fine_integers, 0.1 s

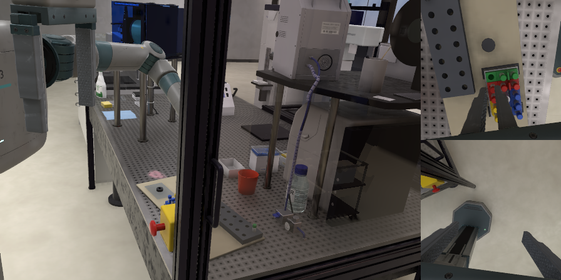R 358 -219 1446, 0 0 -100, 0 -100 0, 128. L 446 480 955, 0 0 -100, -74 -68 0, 16. Base. Camera 623 -692 1597, -11 93 -34, 99 14 7
35755,-21869,144624,31403,-4,-28,12800,44606,48009,95478,28752,-12659,56,1621,0,0,0

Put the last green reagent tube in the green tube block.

35762,-21879,144623,31406,-4,-39,12800,49463,46167,96019,28737,-12673,10,1621,-25,5,1
